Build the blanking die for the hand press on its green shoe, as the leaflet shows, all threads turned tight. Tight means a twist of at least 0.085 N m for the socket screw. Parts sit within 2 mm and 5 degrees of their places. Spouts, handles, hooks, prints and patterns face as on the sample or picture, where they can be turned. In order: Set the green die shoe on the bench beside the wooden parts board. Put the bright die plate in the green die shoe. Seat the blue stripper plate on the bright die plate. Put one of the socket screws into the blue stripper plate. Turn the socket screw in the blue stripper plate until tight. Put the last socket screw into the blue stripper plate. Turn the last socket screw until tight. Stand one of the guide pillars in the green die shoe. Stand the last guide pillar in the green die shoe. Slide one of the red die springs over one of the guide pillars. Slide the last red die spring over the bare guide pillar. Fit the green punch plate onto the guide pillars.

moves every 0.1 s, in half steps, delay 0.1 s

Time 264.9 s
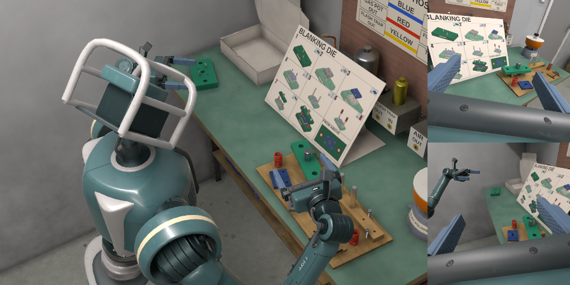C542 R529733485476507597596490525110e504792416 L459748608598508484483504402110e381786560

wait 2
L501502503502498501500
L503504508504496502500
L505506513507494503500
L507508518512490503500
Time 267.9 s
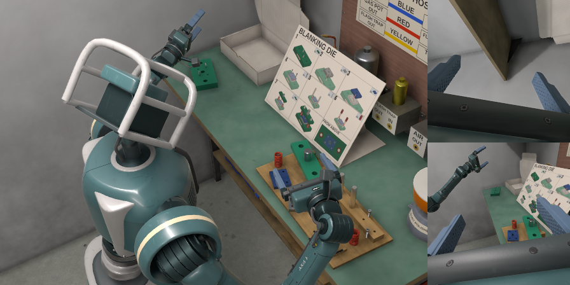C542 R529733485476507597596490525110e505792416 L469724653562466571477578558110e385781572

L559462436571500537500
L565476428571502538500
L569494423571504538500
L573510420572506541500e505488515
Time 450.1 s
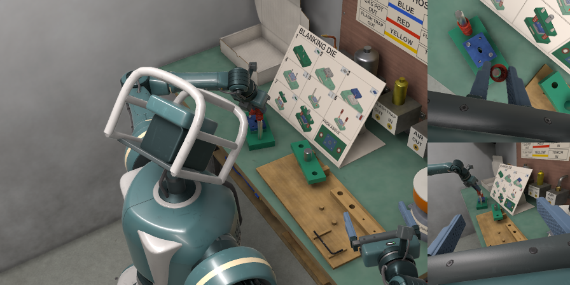C542 R566733446492507599599490509110e530792382 L512779596528586543583502444025e421730573

L500514500
L500520500
L500528500
L500538500
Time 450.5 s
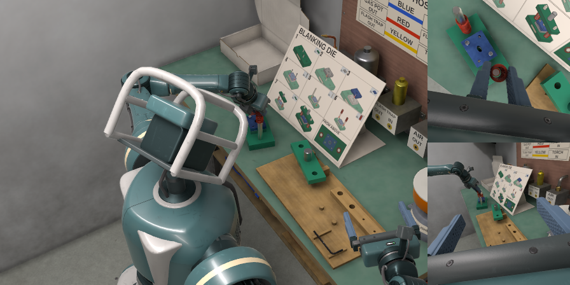C542 R566733446492507599599490509110e530792382 L512782596528586543583502444025e421731573

L500546500
L501550498
L501548498
L500542500
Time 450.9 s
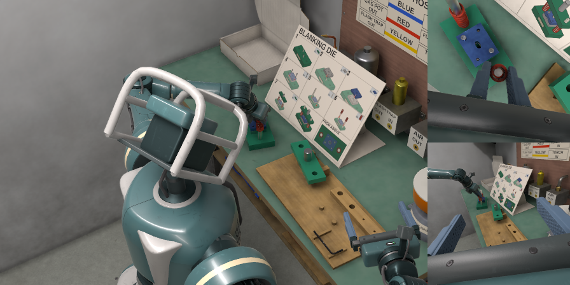C542 R566733446492507599599490509110e530792382 L512792596528586543583502444025e422733573

L500534500
L500524500
L500516500
L500508500
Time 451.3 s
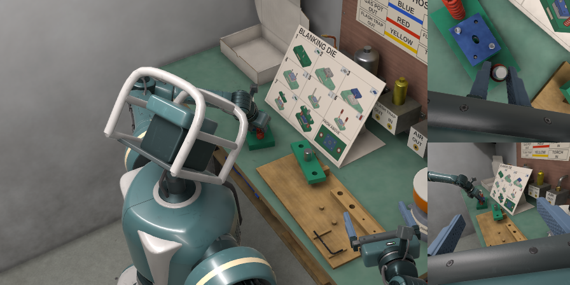C542 R566733446492507599599490509110e530792382 L512800597528586543582502443025e423734573

hold
hold
L500500500500500500513
hold
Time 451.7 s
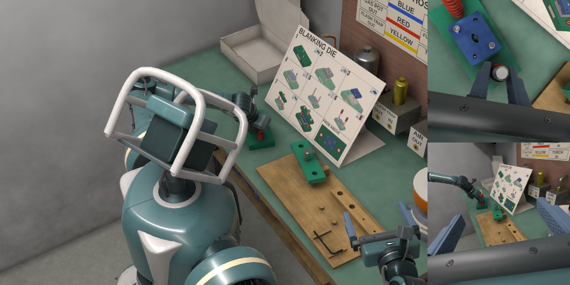C542 R566733446492507599599490509110e530792382 L512801597528586543582502443025e424735573

hold
hold
hold
hold
L500476500
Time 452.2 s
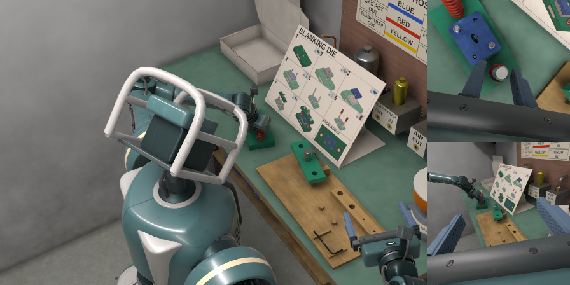C542 R566733446492507599599490509110e530792382 L512801597528586543582502443038e424735573

L501452498500500500507
L502430496
L508420492500502500500
L528432470500504500500
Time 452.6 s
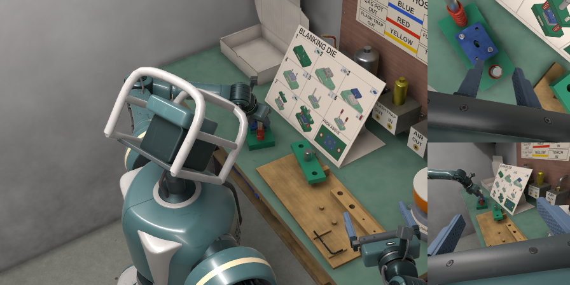C542 R566733446492507599599490509110e530792382 L512789596528586543582502443045e422733573

L552454444500504500500
L566476430500504500500e568528513
L570490427501506498500
L571496428501506498500
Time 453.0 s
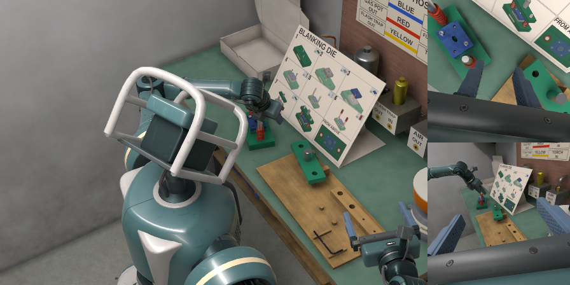C542 R566733446492507599599490509110e530792382 L524780583530586542580501441045e431736574

L570498427498506499500
L565500432
L559504438500504500500
L550510447
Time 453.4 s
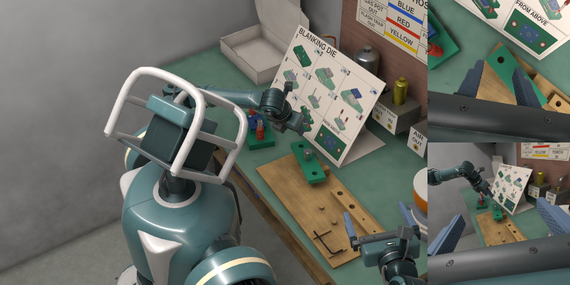C542 R566733446492507599599490509110e530792382 L538780567532586540578500438045e450743574

L541514459501504498500
L530518469
L520520478498502499500
L509514489
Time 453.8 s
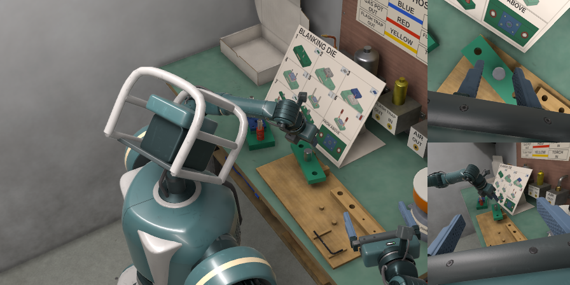C542 R566733446492507599599490509110e530792382 L546783559533586540577501436045e462748571

hold
L500500500
hold
L500502500
L499520502
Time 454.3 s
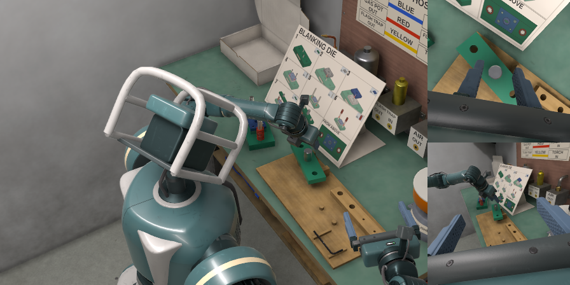C542 R566733446492507599599490509110e530792382 L547784558533586539576500436045e463749570

L497538501502502501500
L497548501
L500548500
L500542500
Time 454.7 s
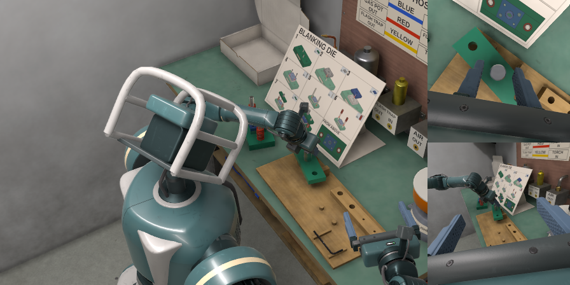C542 R566733446492507599599490509110e530792382 L547793558533586540576501435045e462751570

L500532500
L500516500
hold
hold
